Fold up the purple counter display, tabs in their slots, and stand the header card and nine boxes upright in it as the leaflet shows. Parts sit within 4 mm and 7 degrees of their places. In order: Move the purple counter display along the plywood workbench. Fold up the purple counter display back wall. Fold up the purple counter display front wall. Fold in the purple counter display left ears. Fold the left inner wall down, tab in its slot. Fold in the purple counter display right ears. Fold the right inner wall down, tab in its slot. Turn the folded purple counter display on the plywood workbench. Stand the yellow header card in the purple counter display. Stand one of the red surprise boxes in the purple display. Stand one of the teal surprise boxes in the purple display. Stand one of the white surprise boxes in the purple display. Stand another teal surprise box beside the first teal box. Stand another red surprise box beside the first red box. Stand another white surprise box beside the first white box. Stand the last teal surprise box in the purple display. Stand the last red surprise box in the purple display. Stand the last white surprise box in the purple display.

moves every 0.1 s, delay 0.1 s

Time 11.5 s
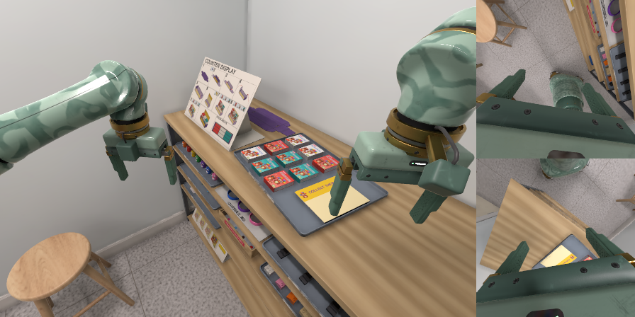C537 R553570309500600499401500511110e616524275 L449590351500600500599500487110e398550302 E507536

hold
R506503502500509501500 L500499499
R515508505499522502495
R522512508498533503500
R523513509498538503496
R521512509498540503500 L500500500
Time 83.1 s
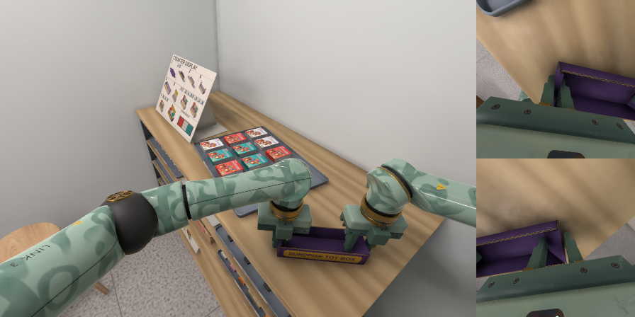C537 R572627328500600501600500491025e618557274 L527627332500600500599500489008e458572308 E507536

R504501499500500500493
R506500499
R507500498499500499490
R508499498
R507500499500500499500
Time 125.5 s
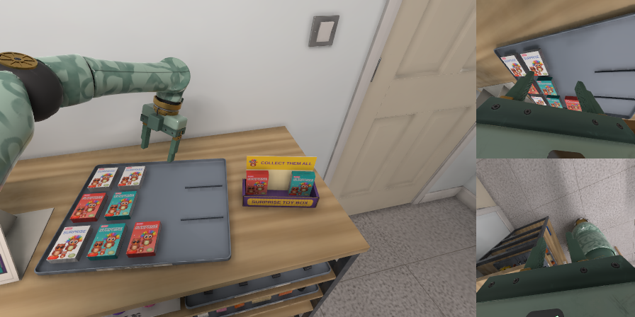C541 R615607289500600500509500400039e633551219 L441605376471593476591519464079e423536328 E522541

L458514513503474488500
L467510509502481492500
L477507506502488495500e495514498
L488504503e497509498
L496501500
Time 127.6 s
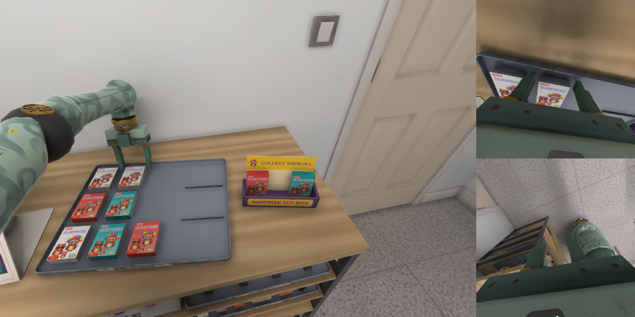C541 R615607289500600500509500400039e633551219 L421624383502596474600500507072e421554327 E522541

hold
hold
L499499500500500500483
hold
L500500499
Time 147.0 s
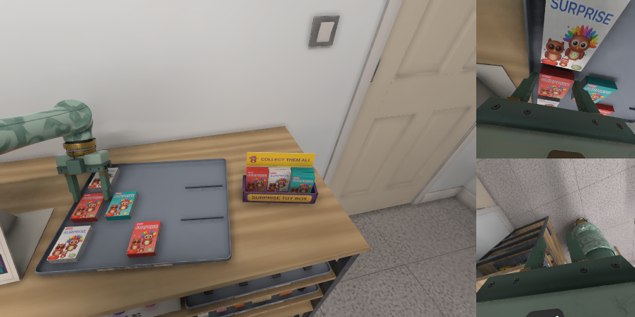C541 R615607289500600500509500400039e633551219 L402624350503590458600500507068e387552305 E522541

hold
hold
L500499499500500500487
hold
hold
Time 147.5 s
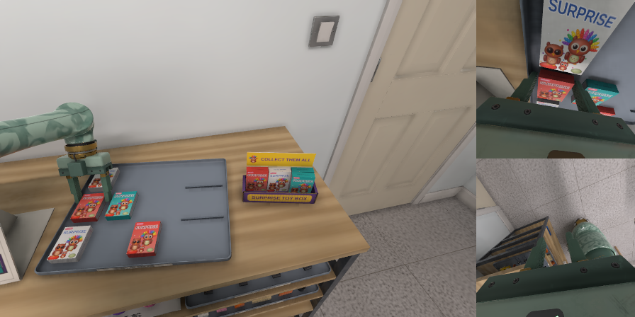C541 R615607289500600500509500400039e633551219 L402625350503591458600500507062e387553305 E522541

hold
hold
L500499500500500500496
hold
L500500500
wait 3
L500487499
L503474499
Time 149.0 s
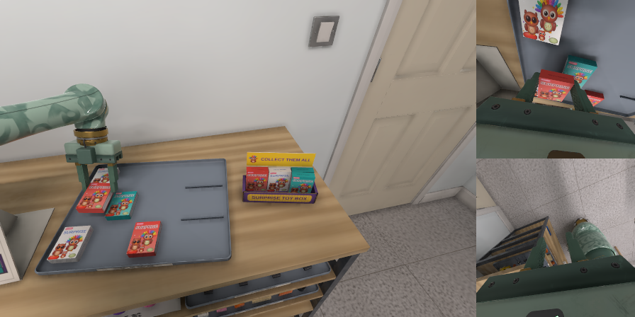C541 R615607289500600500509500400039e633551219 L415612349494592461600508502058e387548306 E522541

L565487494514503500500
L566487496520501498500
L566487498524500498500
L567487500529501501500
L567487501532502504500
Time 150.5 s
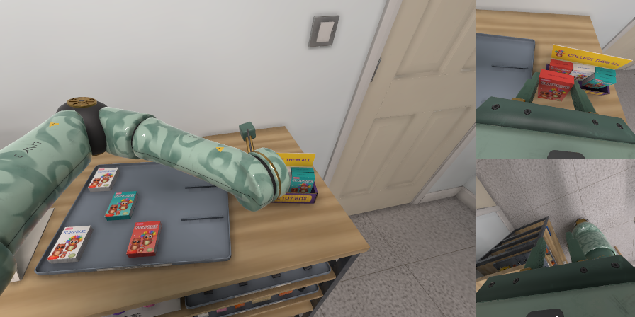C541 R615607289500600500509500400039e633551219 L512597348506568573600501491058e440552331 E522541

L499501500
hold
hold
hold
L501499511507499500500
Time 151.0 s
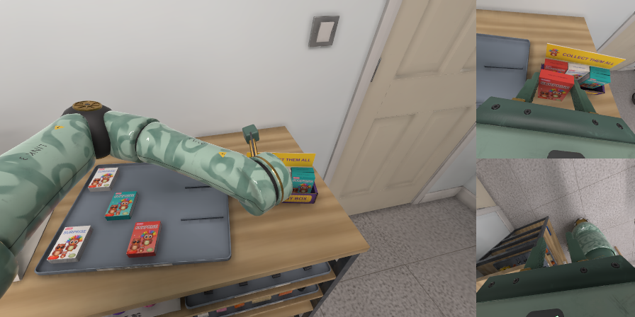C541 R615607289500600500509500400039e633551219 L513598348508567574600500490058e440553330 E522541

L502499521515498499500
L503502526519498498500
L503506524519498498500
L502514515513499499500
L501522505
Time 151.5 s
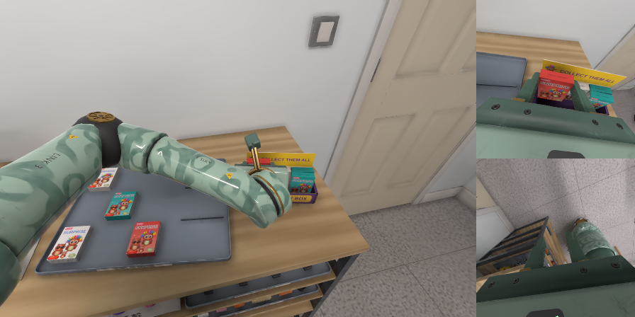C541 R615607289500600500509500400039e633551219 L515600359506545589600500494058e442558330 E522541

L500524500
L499522500
L496516503e500503499
L494511505e497497501
L495506504e497499500
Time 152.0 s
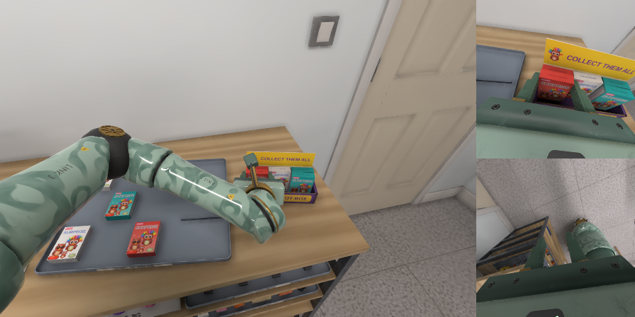C541 R615607289500600500509500400039e633551219 L514610360506543590600500493058e444564328 E522541

L498504501e499502499
L499503499e501503499
Le501501500
hold
hold
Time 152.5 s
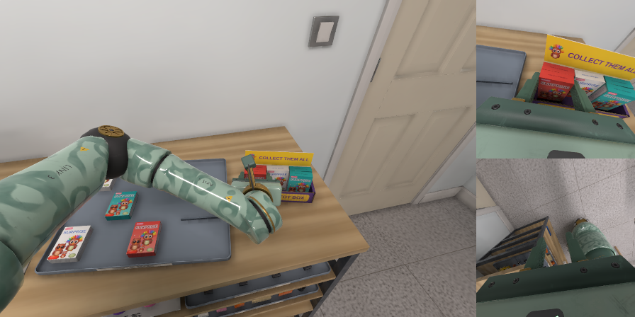C541 R615607289500600500509500400039e633551219 L513611361506542590600500493058e443564329 E522541

L500500500500500500500
hold
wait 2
L499500500500500500510
hold
hold
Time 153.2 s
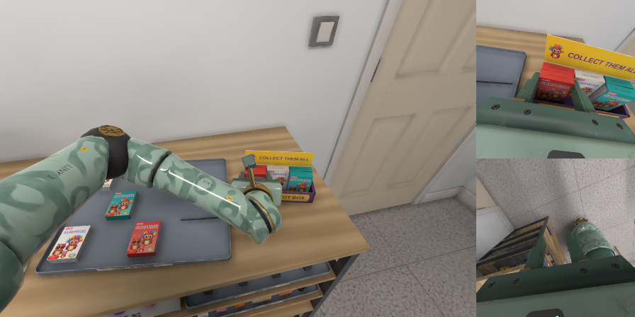C541 R615607289500600500509500400039e633551219 L513611361506542590600500493060e443564328 E522541

hold
L500498499
L500494491499500500500
L498488481e494513496
L489483473496498500500e485527490
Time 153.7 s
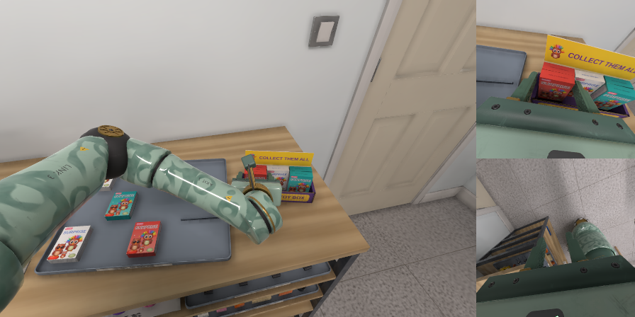C541 R615607289500600500509500400039e633551219 L513611360506543590600500493068e443564328 E522541

L477482470492495501503e479528488
L457491476484492502500e468515490
L440503485477489502500e453499493
L430511490471489502500
L430511491469491501504
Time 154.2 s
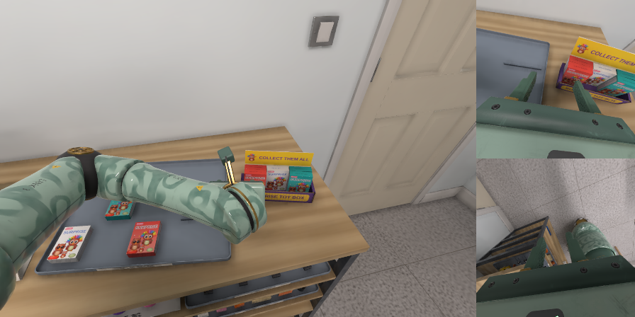C541 R615607289500600500509500400039e633551219 L496606348497562578600502503071e428572324 E522541

L431510488468494499500
L431508486467497498503
L431506484467498497500
L432503483467496497500
L432501483468495497500
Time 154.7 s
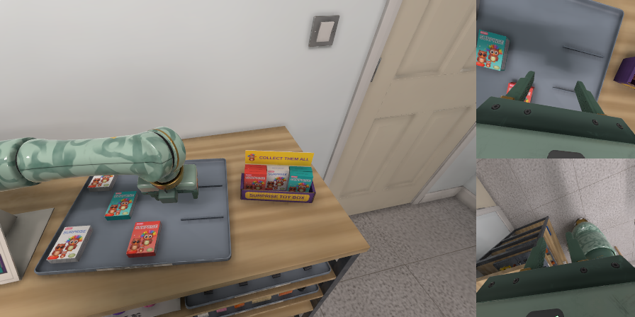C541 R615607289500600500509500400039e633551219 L460611341492595531599505510078e393559310 E522541

L433500483470494497500
L432500484474494497500
L432500485479497497500
L436500488486501496500
L444501491492504496500
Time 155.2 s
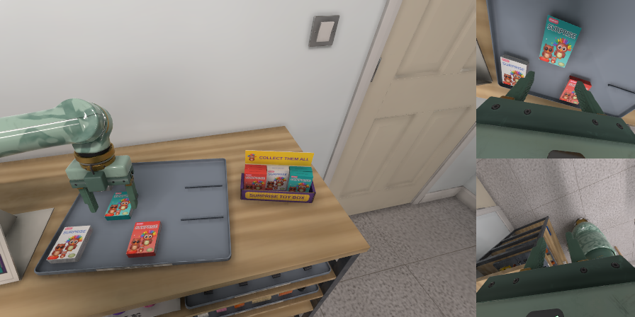C541 R615607289500600500509500400039e633551219 L425611333497598481599506515078e376545292 E522541

L454501494497505496500
L467501496499505497500
L480501498
L492501499500501500500
hold
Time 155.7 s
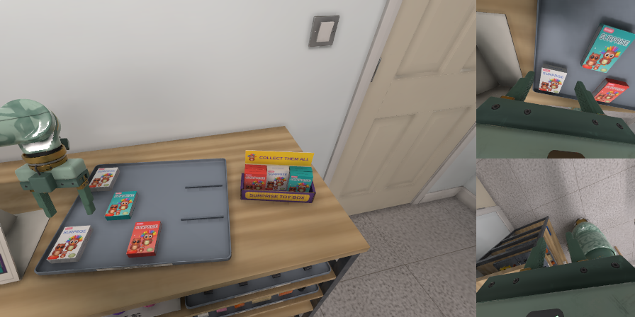C541 R615607289500600500509500400039e633551219 L404612330502597474600500507078e371538282 E522541

hold
hold
hold
L501499500
hold
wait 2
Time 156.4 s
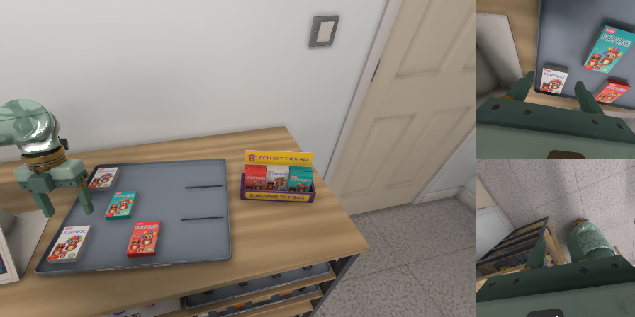C541 R615607289500600500509500400039e633551219 L403612330502597474600500507078e371538282 E522541

L501514498500500500491
L502528497
L502530497
L500522499
L500514499
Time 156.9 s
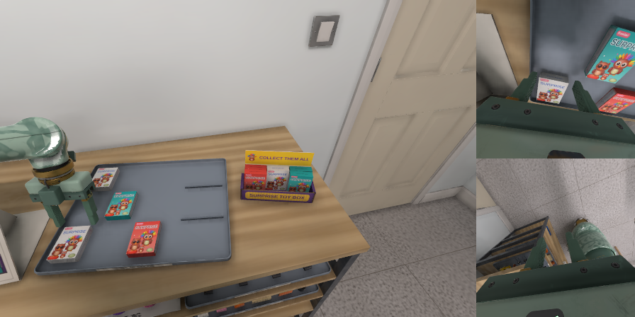C541 R615607289500600500509500400039e633551219 L404622329502596474600500507069e372540283 E522541

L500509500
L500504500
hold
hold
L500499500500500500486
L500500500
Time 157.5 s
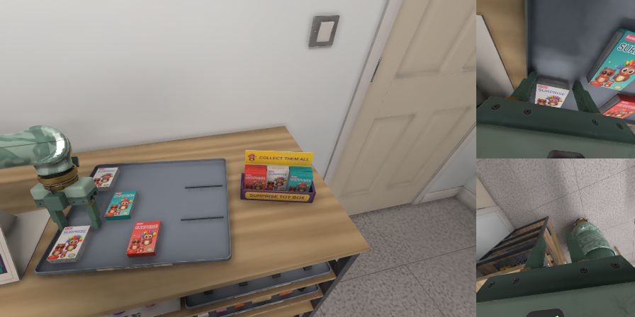C541 R615607289500600500509500400039e633551219 L404626330502597474600500507069e373542285 E522541

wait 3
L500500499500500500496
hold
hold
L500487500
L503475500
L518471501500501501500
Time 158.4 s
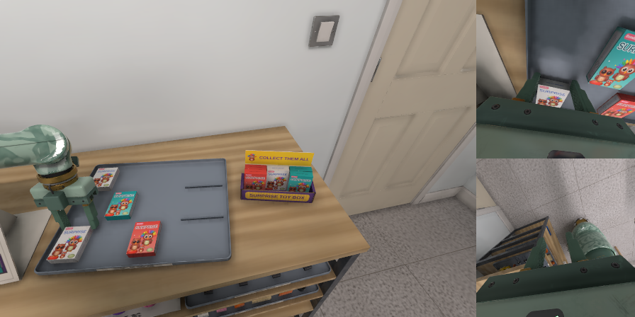C541 R615607289500600500509500400039e633551219 L404624329502597474600500507058e372541284 E522541

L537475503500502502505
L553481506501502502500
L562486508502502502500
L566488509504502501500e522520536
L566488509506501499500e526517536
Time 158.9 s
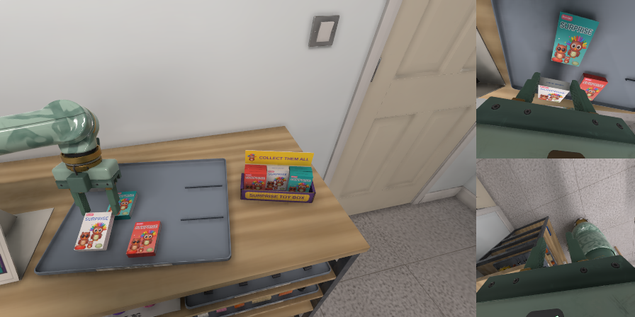C541 R615607289500600500509500400039e633551219 L424612332498597476600503504058e376546292 E522541

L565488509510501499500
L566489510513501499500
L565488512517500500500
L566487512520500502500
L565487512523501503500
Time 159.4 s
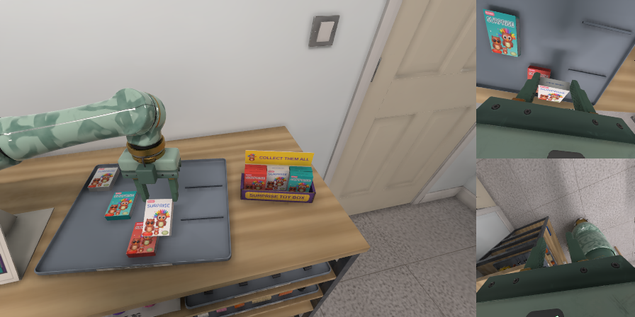C541 R615607289500600500509500400039e633551219 L459606337497600496600503503057e394554312 E522541

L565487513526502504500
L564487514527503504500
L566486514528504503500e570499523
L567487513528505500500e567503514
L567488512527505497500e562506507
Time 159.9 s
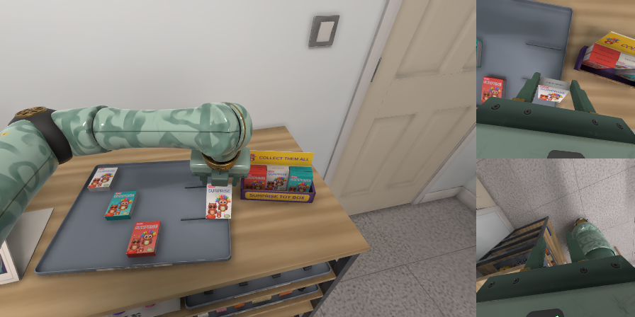C541 R615607289500600500509500400039e633551219 L494599344491591541600509502057e426554328 E522541

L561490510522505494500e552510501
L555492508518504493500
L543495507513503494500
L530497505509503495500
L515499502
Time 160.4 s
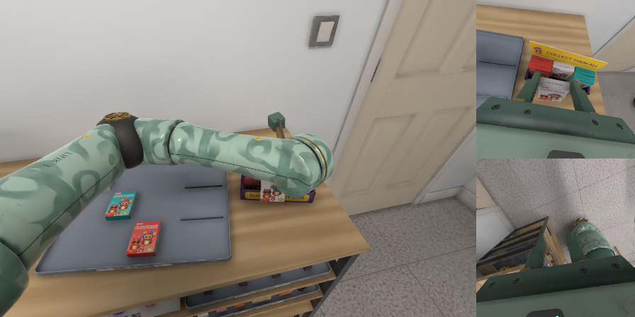C541 R615607289500600500509500400039e633551219 L525594349502570571600500497057e453558329 E522541

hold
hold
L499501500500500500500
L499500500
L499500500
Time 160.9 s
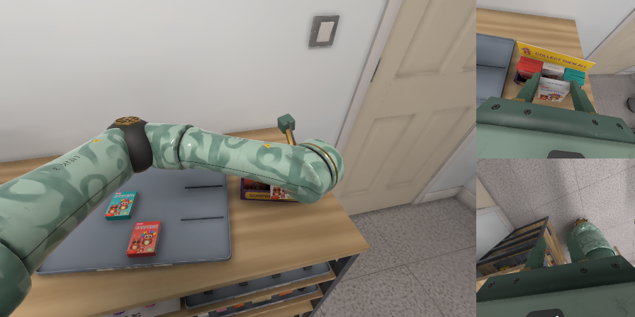C541 R615607289500600500509500400039e633551219 L529593350505567574600498495057e456559329 E522541

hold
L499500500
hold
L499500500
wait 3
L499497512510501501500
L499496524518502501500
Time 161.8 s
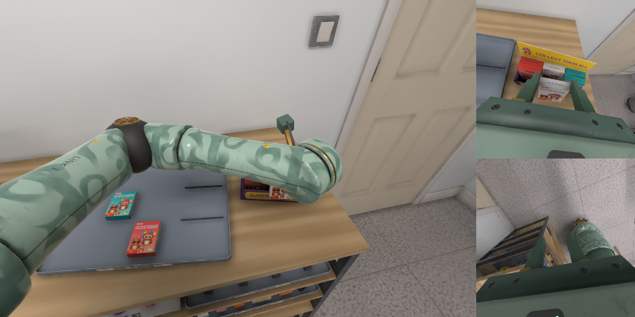C541 R615607289500600500509500400039e633551219 L529594350505567574600498495057e455560329 E522541

L498503525516502501500
L498513519509501501500
L499520510504500500500
L500523503
L500518503e501504499
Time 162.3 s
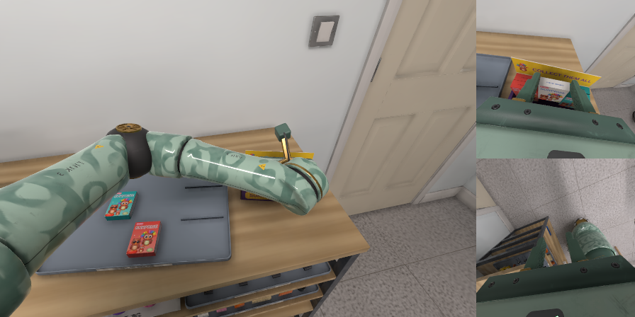C541 R615607289500600500509500400039e633551219 L528598360505551586600501493057e454563328 E522541

L500511505
L500506504
L500505500
L499503499
hold
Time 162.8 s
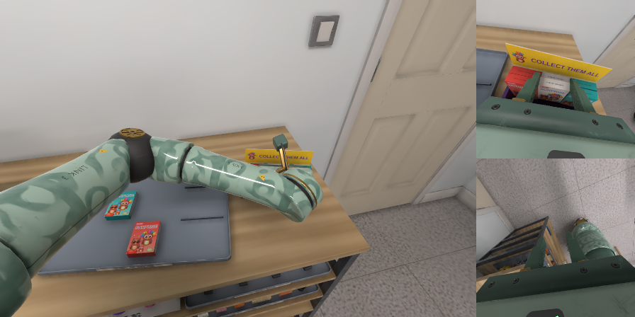C541 R615607289500600500509500400039e633551219 L528604362506550586600500493057e454565327 E522541

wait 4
L500499499
hold
hold
hold
L500499500501500500510
L500499500501500500506
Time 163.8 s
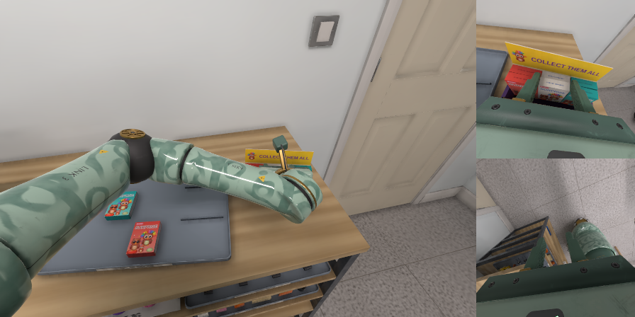C541 R615607289500600500509500400039e633551219 L528604362506550586600500493057e454565327 E522541

hold
hold
L499495494
L499487486
L491481481498500503500
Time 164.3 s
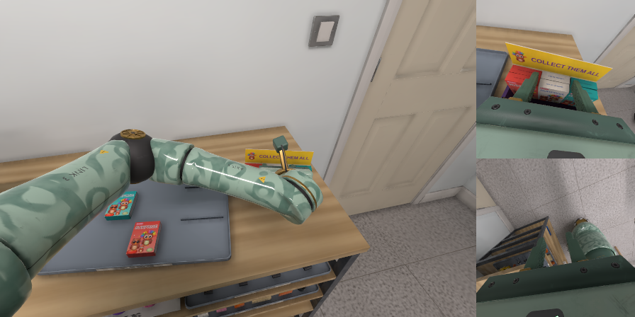C541 R615607289500600500509500400039e633551219 L528604361506550587600501493063e454565327 E522541

L477479482496498507500e489495502
L459484489492497511504e478492504
L443492498487495514500e464488505
L434501503480495513504
L431504504474496508500
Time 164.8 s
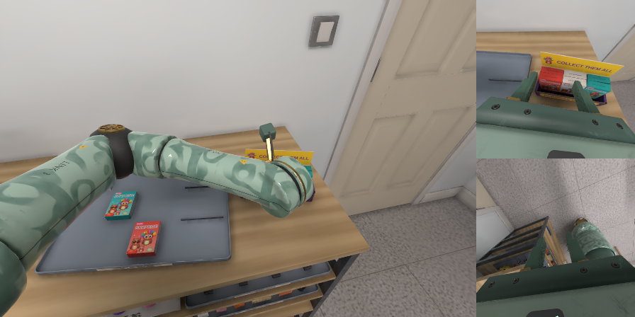C541 R615607289500600500509500400039e633551219 L513596354495560580599514496067e445562329 E522541

L432507501469497503503
L434509497465498499500
L434511494462499498504
L434511492461499500500
L434510491462497503500
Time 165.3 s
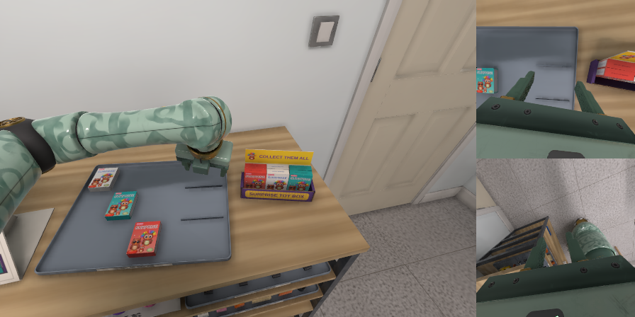C541 R615607289500600500509500400039e633551219 L477601354488593535598516489078e412557323 E522541

L433510490464493506500
L433512490468489506500e482496489
L434513493473487503500
L440512496480487497500
L448511499487488492500
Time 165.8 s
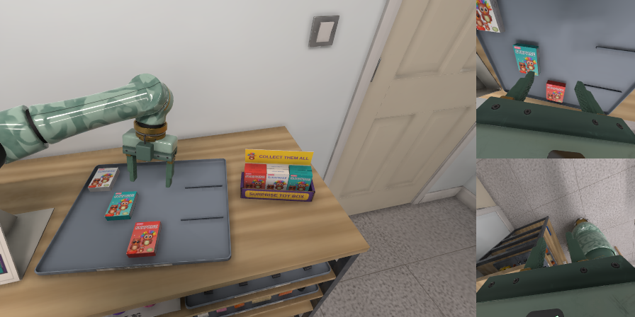C541 R615607289500600500509500400039e633551219 L443607350482595474598516493078e398553315 E522541

L458510501492490490500
L469507503495493490500
L480504503498496493500
L491501502500499497500
L498500500
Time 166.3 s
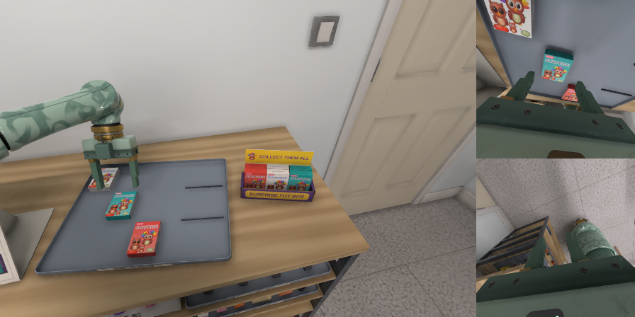C541 R615607289500600500509500400039e633551219 L423612351503591458600500507078e390553308 E522541

hold
hold
hold
L501514501500500500494
L502527502
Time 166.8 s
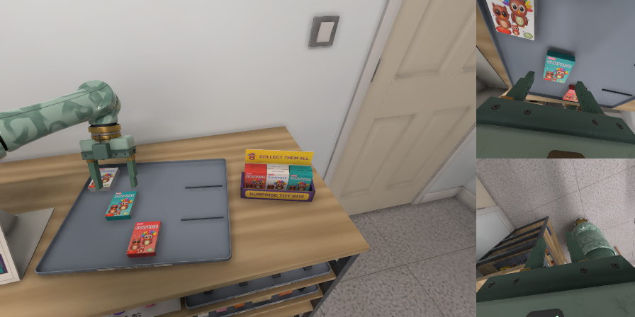C541 R615607289500600500509500400039e633551219 L422613351503591458600500507077e390554308 E522541

L501529502
L500522501
L500514499
L500509499
L500504500
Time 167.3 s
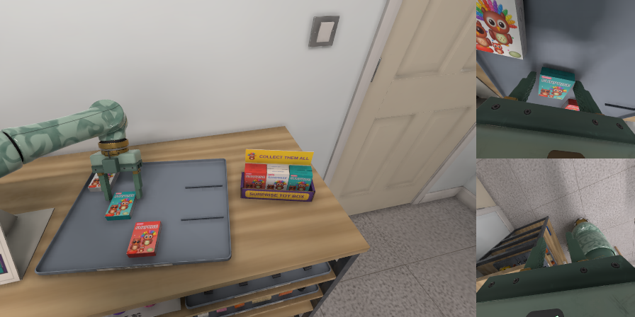C541 R615607289500600500509500400039e633551219 L423625352503591458600500507072e392559310 E522541

hold
hold
L500499499500500500483
hold
hold
hold
